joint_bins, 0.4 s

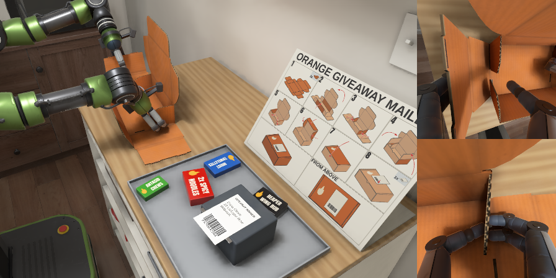R joints -6 -1 90 40 -63 76, 565 -120 5, 49 -3 -87, -3 -100 2, 0, tips 0 -7 128, 12 11 130, -12 8 125. L joints 3 5 97 54 -96 85, 528 126 80, 19 -23 -95, -12 -97 20, 69, tips 0 44 144, 12 -42 145, -12 -42 145. Torso joints 731. Base. Camera 331 -964 624, 34 71 -62, 90 -43 1

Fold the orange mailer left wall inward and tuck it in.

128 128 128 128 128 128 0 128 128 128 128 128 128 128 128 128 124 126 132 124 127 124 205 128 140 129 128 109 129 128 115 129 128 128 128 128
